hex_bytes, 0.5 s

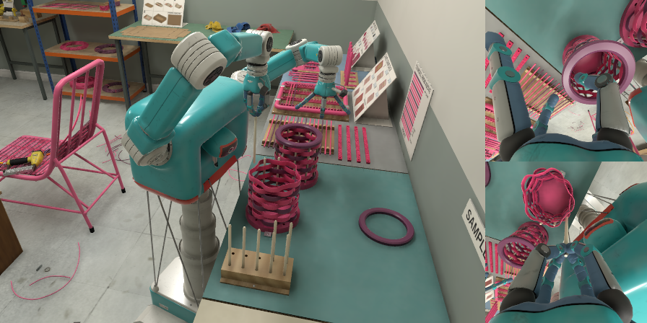R 49 498 1051, 1 100 0, -83 1 56, 1, tips 0 -6 122, 6 0 122, 0 9 123, -9 0 122. L 309 599 1272, 0 100 -1, -21 -1 -98, 39, tips 0 26 123, 95 0 110, 0 -26 123, -95 0 109. Base. Camera 880, 1 54 84, 100 -2 0

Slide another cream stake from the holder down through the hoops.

7F87FE8347F07C1802FFF8008008008008008008008007F3800800800800800800800800800AF5800800800800800800800800800800800800800800800
